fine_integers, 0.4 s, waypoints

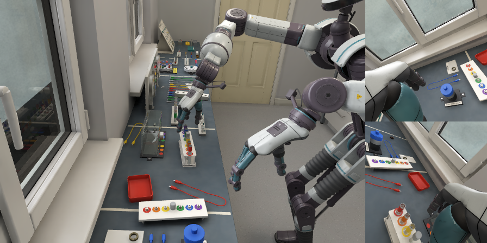R 712 165 158, 0 -2 -100, 67 74 -1, 60, tips 22 5 153, 22 115 156, 9 54 93. L 490 674 308, 0 0 -100, -90 -44 0, 119, tips 22 14 152, 30 -130 154, 6 -130 154. Base. Camera 643 1279 777, 8 -88 -48, -99 -11 4
71189,16498,15758,11310,29227,-221,5965,2165,476,15317,2160,11542,15555,870,5421,9280,48983,67412,30794,-26618,16645,16,11900,2153,1358,15193,2991,-12961,15359,581,-13013,15447,0,0,0

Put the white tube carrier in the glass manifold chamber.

71133,16487,14488,11343,29265,-139,3697,2117,2238,15322,2113,10198,15494,873,5420,9267,48930,67403,30786,-26620,16646,15,11900,2153,1358,15193,2991,-12959,15360,581,-13013,15448,-5,14,0
